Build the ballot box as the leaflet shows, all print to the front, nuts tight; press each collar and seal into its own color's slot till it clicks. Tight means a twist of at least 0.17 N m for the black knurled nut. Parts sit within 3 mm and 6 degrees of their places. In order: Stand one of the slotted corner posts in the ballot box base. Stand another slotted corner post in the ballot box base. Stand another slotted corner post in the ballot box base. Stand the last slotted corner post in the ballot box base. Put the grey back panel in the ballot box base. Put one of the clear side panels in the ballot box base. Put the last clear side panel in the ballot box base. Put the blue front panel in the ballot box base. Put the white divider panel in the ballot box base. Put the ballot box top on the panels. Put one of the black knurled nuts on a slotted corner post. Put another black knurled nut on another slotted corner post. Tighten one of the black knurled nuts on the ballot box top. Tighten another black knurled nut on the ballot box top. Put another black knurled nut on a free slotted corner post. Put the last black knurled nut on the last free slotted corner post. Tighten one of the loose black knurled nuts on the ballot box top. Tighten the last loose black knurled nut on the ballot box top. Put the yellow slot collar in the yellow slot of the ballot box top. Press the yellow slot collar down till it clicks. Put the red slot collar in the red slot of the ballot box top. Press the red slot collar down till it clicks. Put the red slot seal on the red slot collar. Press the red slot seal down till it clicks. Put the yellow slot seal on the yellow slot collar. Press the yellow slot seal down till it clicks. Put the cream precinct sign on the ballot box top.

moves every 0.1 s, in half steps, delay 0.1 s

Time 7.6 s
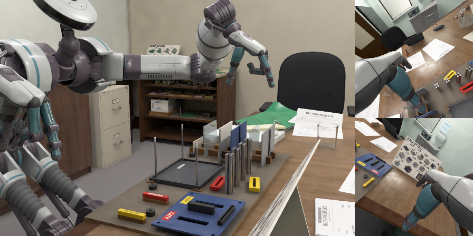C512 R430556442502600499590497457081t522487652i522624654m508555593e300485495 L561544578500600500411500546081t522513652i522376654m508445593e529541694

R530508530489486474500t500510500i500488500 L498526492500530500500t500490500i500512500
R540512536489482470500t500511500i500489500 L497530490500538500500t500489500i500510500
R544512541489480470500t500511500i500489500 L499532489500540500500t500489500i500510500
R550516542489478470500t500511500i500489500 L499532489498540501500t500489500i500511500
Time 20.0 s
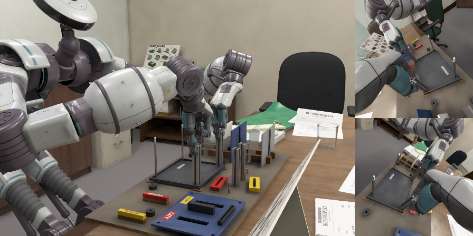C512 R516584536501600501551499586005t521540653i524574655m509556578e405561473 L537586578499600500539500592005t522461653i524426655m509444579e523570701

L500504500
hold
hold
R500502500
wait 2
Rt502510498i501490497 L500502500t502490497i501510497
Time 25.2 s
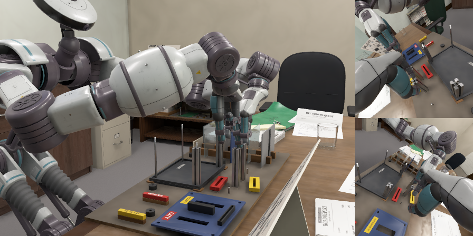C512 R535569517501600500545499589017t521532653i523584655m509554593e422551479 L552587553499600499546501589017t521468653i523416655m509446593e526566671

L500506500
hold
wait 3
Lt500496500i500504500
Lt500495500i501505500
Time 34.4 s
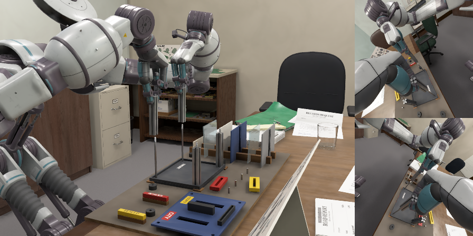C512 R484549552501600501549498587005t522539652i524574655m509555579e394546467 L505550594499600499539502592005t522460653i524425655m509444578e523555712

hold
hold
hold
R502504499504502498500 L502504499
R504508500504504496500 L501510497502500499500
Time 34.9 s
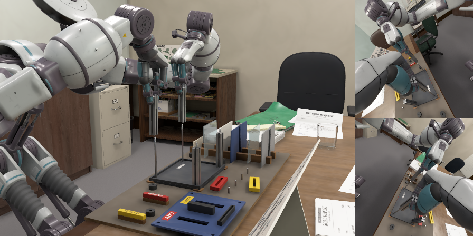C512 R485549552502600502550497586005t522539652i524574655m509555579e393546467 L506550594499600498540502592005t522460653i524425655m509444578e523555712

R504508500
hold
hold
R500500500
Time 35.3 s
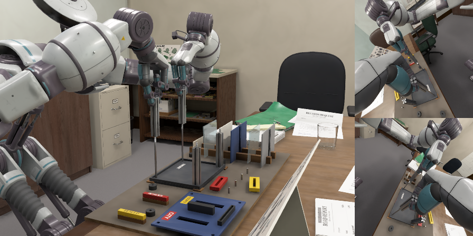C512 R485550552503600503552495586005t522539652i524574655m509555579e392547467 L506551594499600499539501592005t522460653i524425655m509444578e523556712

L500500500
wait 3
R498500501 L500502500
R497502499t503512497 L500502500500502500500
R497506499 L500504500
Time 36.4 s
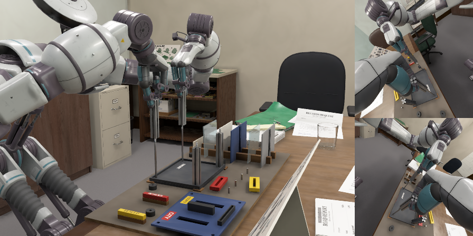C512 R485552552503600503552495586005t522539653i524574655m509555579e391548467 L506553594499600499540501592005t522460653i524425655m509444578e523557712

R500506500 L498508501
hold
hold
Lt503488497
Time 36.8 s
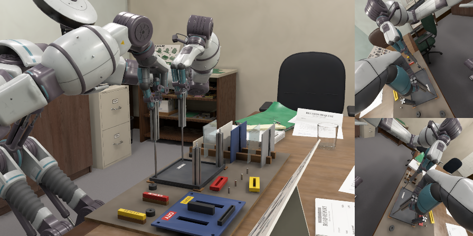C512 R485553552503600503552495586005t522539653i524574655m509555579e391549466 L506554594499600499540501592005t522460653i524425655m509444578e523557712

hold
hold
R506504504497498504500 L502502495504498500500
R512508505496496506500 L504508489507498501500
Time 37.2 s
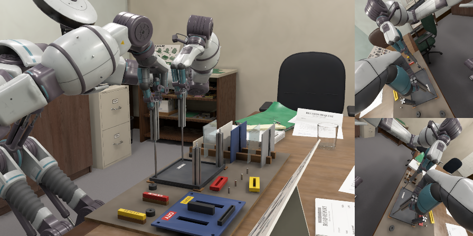C512 R485553552503600503551496586005t522539653i524574655m509555579e392549467 L506554594499600499540501592005t522460653i524425655m509444578e523557712

R512512505496496506500 L504512489
R504516500 L503516496
R496522502500500500500 L499522503
R491528500503500496500 L496528506497500499500
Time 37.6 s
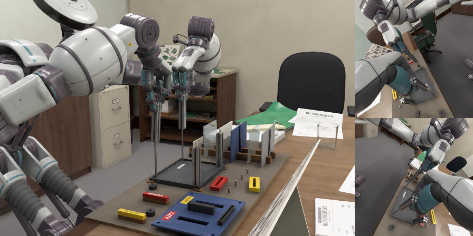C512 R487555552500600501550499587005t522539653i524574655m509555579e395549467 L506556592499600503540498592005t522460653i524425655m509444578e524558710

R490540498504500494500 L496540506495500498500
R492550497503500492500e459520493 L497548508492500497500e481526538
R495558498 L498558505e482528536
R497558499 L499558503
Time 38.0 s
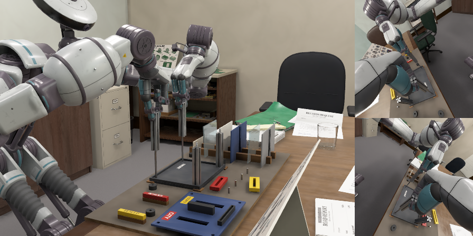C512 R485565552504600503550496587005t522539653i524574655m509555579e387554466 L506565594500600499540501592005t522460653i524425655m509444578e520563717

R500562500 L500560500
R502558499 L500558500
R500554500 L500554500
R498546501 L500546500
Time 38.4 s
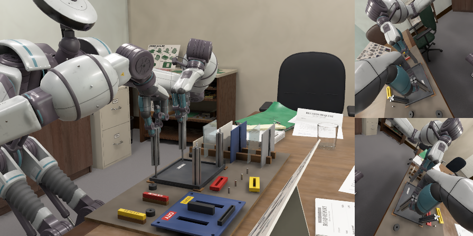C512 R485577552504600503550495587005t522539653i524574655m509555579e384559467 L505578594500600499540501592005t522460653i524425655m509444578e517569720

R500536500 L500536500
R500530500 L500528500
R500520500 L500520500
R500512500 L500514500
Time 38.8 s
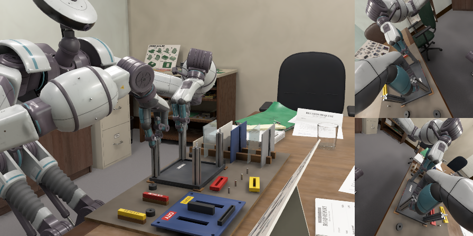C512 R485584552504600503550495587005t522539653i524574655m509555579e383562467 L506585594500600499540501592005t522460653i524425655m509444578e516572721

R500506500 L500506500
R500504500499500503500 L500504500
L500502500
R501502502500500500500
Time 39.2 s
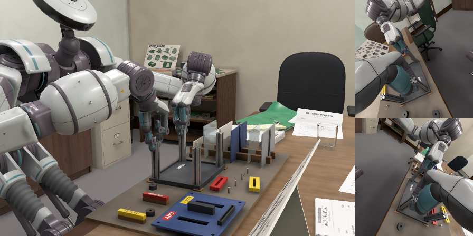C512 R485585552503600503550496587005t522539653i524574655m509555579e383562467 L506586594500600499539501592005t522460653i524425655m509444578e516573721

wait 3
R500502500t501506499i500495499 Lt501494498i501506498
Rt500501500i500501500 Lt500501500i500501500
Rt500499500 Li500499500
hold
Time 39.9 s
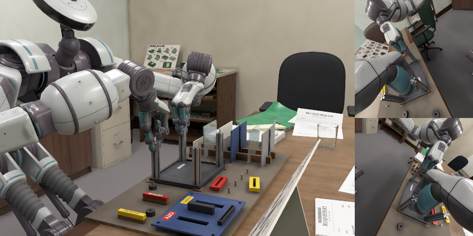C512 R485585552503600503550496587007t522538653i524575655m509555579e383562467 L505586594500600499539501592007t522462653i524424655m509444578e516573721

Rt500499500i500501500 Lt500501500i500499500
Li500499500
Rt500495500i499505500m500500501 Lt500505500i499495500m500500501
Rt500493500i499508500m500500502 Lt500507500i499492500m500500502
Ri499507500m500498509 Lt500505500i499494500m500501509
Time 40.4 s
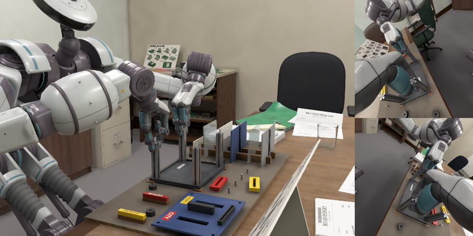C512 R485586552503600503550496587012t522535653i524578655m509555579e383562467 L506586594500600499540501592012t522464653i524421655m509444579e516573721

Rt500498500i499504500m500498510 Lm500500507
Rt500501500m500499509 Lm500500507
Rm500501506
Rm500500503 Lm500500503
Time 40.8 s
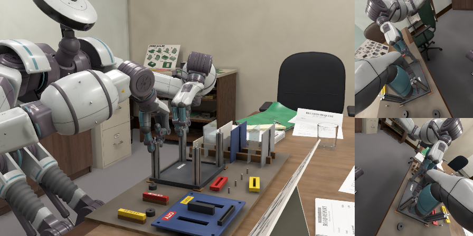C512 R485586552503600503550496587017t522531653i523584655m509553589e383562467 L506586594500600499540501592017t522468653i523416655m509445587e516573721

Rm500501502 Lm500500503
hold
Lm500500502
Lm500500502
L500498500
L500488500m500501502
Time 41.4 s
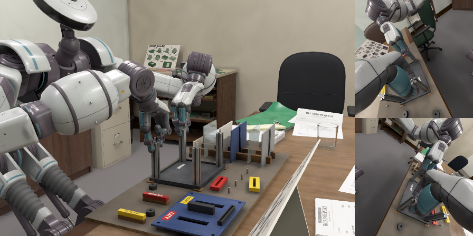C512 R485586552503600503550496587017t522532653i523584655m509554592e383562467 L506586594500600499540501592017t522468653i523416655m509445592e516573721

L500476500
L500464500
L500458500503500501500e513474489
L500454500
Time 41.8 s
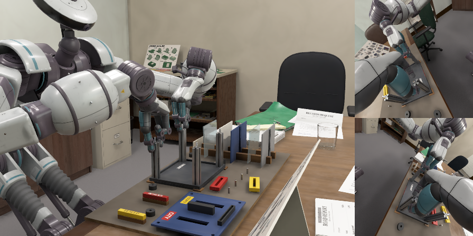C512 R485585552503600503550496587017t522532653i523584655m509554592e383562467 L506580594500600499540501592017t522468653i523416655m509446593e517570720

L500454500
L500458500
L500462500
L500472500
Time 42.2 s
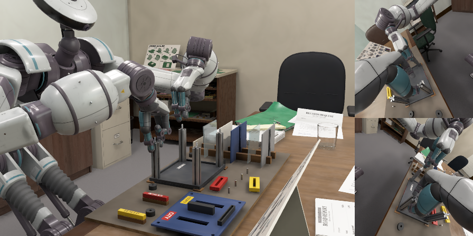C512 R485586552503600503550496587017t522532653i523584655m509554592e383562467 L505571594500600500540500592017t522468653i523416655m509446593e519565717

L500482500
hold
hold
hold
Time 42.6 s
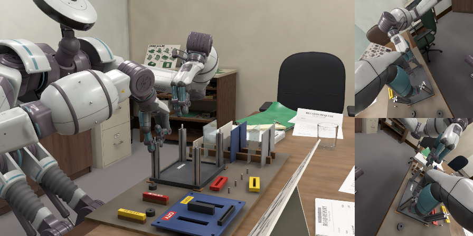C512 R485586552503600503550496587017t522532653i523584655m509554592e383562467 L506569594500600500540500592017t522468653i523416655m509446593e520564717

Lt499501500i500498500
Lt499510502i500487502m499499510
Lt499527502i503473502m498482541
Lt500535500i507462499m496448557
Lt501534497i509469497m499432547
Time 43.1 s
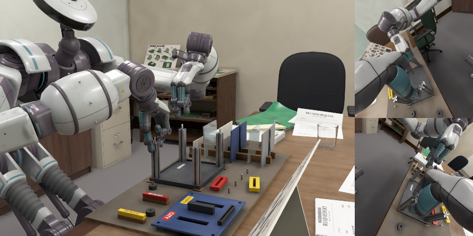C512 R485586552503600503550496587017t522532653i523584655m509554592e383562467 L505569594500600500540500592062t521492655i526389657m507430634e520564717

Lt501522497i508481497m502444521
Lm503470502
Lt500504499m502488499
hold
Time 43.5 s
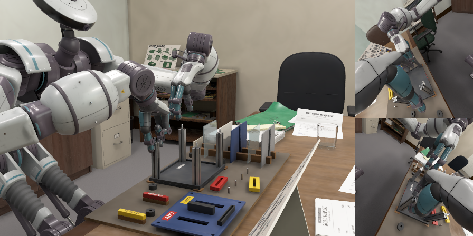C512 R485586552503600503550496587017t522532653i523584655m509554592e383562467 L505569594500600500540500592119t522513652i533372654m508372654e520564717

R500492500 L504500500500498500500t499496501i500503500m501504500
R500478500e505484497 L513502500500492500500t500492501i500506500m501509500
R501458497500502500500 L529504504500484500500t500490501i500509500m500512500
R500444491498506501500 L546506507500474500500t500490500i500507499m500512500
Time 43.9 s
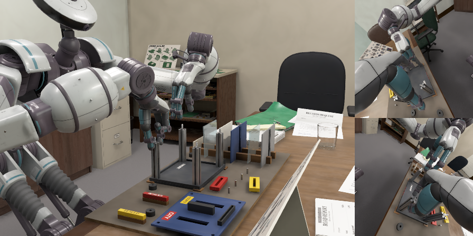C512 R485581552504600503550496586017t522532653i523584655m509554592e383560467 L508569594500600500535500594106t522506653i533380655m509379654e520564718

R502438468499512503500 L559508507499466498500t500490500i500507499m500511500
R505442433499516503500 L567510505499462498500t500489500i500508500m500511500
R505456402499520503500 L569510504499462498500t500489500i500510500m500511500
R505472388499522503500e446472489 L569510504500462500500t500489500i500511500m500511500e492490524
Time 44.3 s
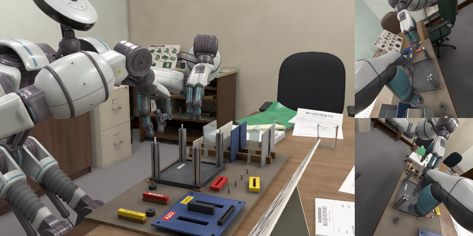C512 R486570540502600502559497581017t522532653i523584655m509554592e379554465 L521571595500600500510500599081t522493653i533390655m509393654e518564723

R507482383498524501500 L569510504499460498500t500489500i500511500m500511500
R507486383498524501500 L570508506499460498500t500489500i500511500m500511500
R507490383499524503500 L568510507499460498500t500490500i500511500m500511500
R507490383499522503500 L570510506499462498500t500491500i500511500m500511500
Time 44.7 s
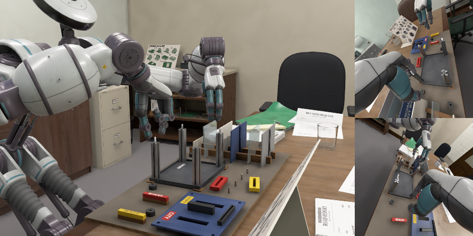C512 R487567516501600502571498570017t522532653i523584655m509554592e369551464 L535573596499600500483500598054t522480653i533404655m509407654e517562725

R506492390496520502500e474484497 L570512506499462498500t500491500i500511500m500511500
R505492406496518502500e479484497 L569510504499462498500t500491500i500511500m500511500
R503494429498514501500 L570510506501460497500t500490500i500511500m500505500
R502496454498510501500 L570508506501460497500t500490500i500506500m500505500
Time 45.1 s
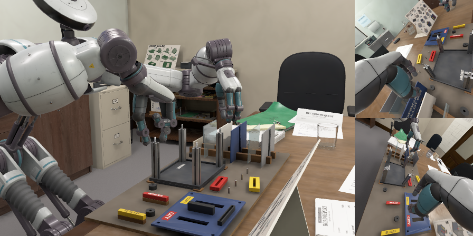C512 R488565497500600501580499560017t522532653i523584655m509554592e365548463 L549576597500600500457500590030t522469653i533418655m509420655e517563725

R501498475 L569510504499460498500t500501500i500501500m500501500
R502498490 L569510504499462498500t500493498i500505498m500507498e505496488
L568510507500462500500t500499500i500502500m500501500e506494486
L568508507502460499500t500496500e509496482
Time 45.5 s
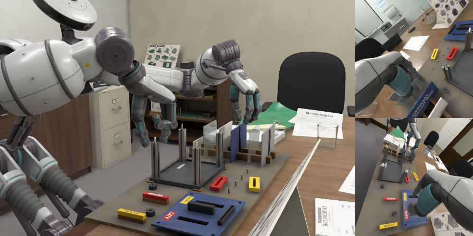C512 R488565494500600501581500559017t522532653i523584655m509554592e364548463 L561577598499600500437500578020t522464653i533423654m509424654e518563724

L567510505501460497500i500499500m500500501e509500478
L566510503501462497500t501487497i499507498m500506498
L562508503501466497500t499500500i501500500m500499500
L553508503499470498500t499501501i501499501
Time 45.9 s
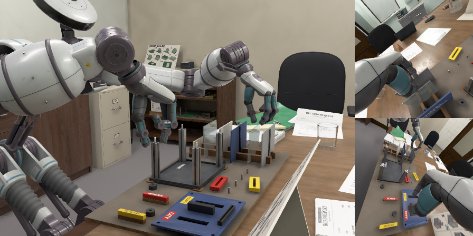C512 R488565494500600500581500559017t522532653i523584655m509554592e364548463 L576579600499600500417499556009t522456652i533426654m509427653e520562718

L539506503499476498500m500496501
L526504503501484497500
L513502500502492499500
L506500499
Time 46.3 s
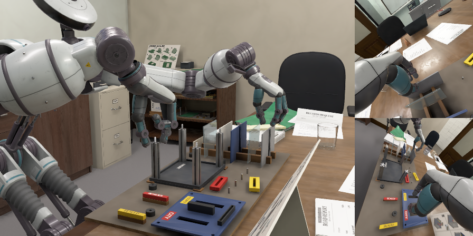C512 R488565494500600500581500559017t522532653i523584655m509554592e364548463 L582580600500600500411500545018t521461654i534423655m509423654e521563716

hold
hold
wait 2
L500506500499500498500
L498512501
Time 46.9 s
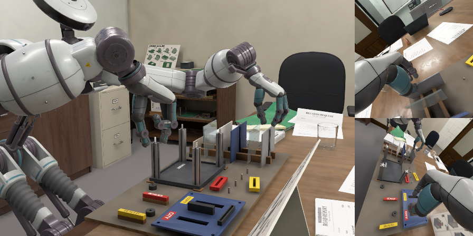C512 R488565494500600500581500559017t522532653i523584655m509554592e364548463 L582580600500600500411500545018t521461654i534423655m509423654e521562715

L498522501
L500528500
L500534500
L500534500
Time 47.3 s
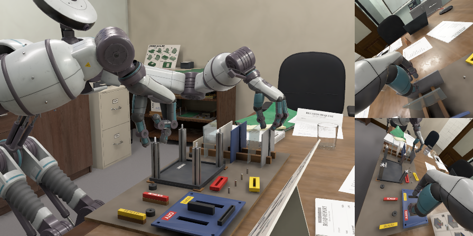C512 R488565494500600500581500559017t522532653i523584655m509554592e364548463 L582586600500600500411500545018t521461654i534423655m509423654e520565716

L500528500e496506506
L500518500
L500508500
hold
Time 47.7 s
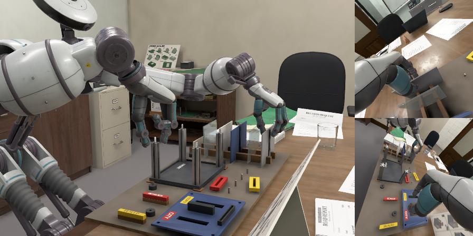C512 R488565494500600500581500559017t522532653i523584655m509554592e364548463 L582590600500600500411500545018t521461654i534423655m509423654e519566717

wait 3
Lt500494500i500505500m500503500
Lt500493500i500506500m500505500
Lt500493500i500506500
Lt500494500i500507500m500505500
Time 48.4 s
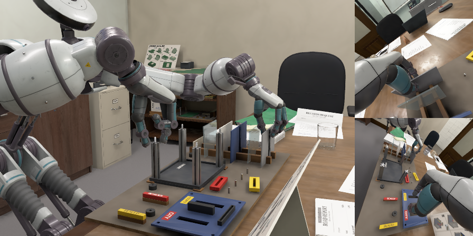C512 R488565494500600500581500559017t522532653i523584655m509554592e364548463 L582590600500600500411500545009t521456654i534428655m509426654e519566717

Lt500494500i500506500m500505500
Lt500499499i499502499m500505500
L500494500t501497499i499504499m500501500
L500480500t501493498i499505499m500501499
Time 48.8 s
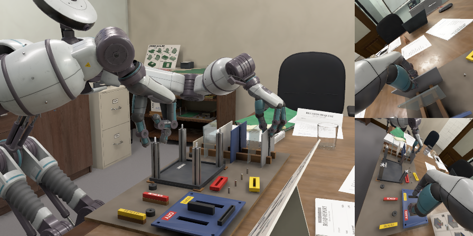C512 R488565494500600500581500559017t522532653i523584655m509554592e364548463 L582590600500600500411500545002t521454654i535431656m509430655e519566717

L500460500t501491498i499505499
L500448500500502500500i499505498
L500442500500510500500m500503499
L500440500500522500500t501492498i499506498
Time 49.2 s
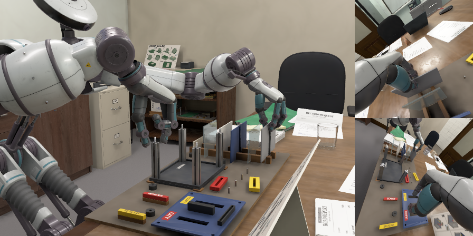C512 R488565494500600500581500559017t522532653i523584655m509554592e365548463 L582584600500600500411500545001t521453654i534432656m509430655e520564716

L500438500500534500500e505468506
L500438500500538500500m499503498
L501432502500540500500
L500432500498542501500
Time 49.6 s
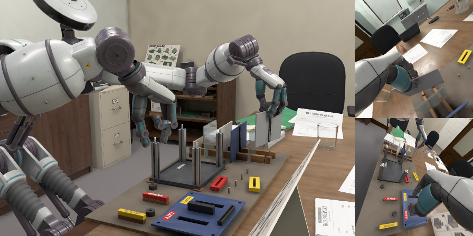C512 R488565494500600500581500559017t522532653i523584655m509554592e365548463 L582572600501600500422501562001t520452654i535433655m509430655e521558716

L496430497498542501500
L489434492498540501500
L480438486500540500500
L472446478500540500500
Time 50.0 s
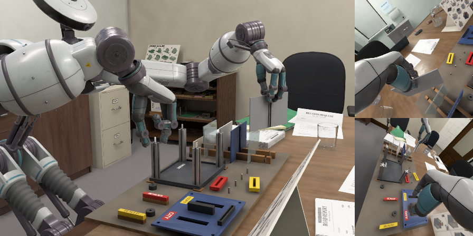C512 R488565494500600500581500559017t522532653i523584655m509554592e365548463 L581556599501600499446501584001t520452654i535433655m509430654e524552713

L467448474500540500500
L463452469499540503500
L458456469501540502500e511478463
L457458468501540502500e512476461
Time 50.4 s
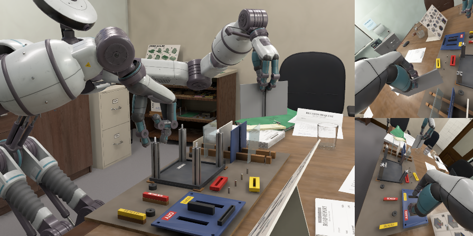C512 R488565494500600500581500559017t522532653i523584655m509554592e365548463 L575547595500600499468502595001t520452654i535433655m509430654e526550707

L457460468500540500500
L456462466499542503500
L456462466499542503500
L455462464501540502500
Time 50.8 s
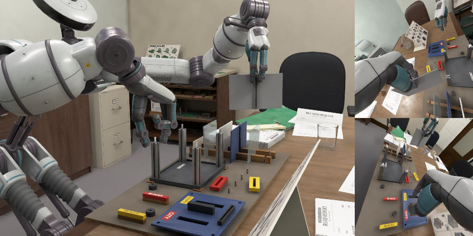C512 R488565494500600500581500559017t522532653i523584655m509554592e365548463 L565538587499600498501502600001t520452654i535433655m509430654e528545696

L454462465500540500500t503492497
L454464465500540500500
L456462466501540502500
L456462466501540502500
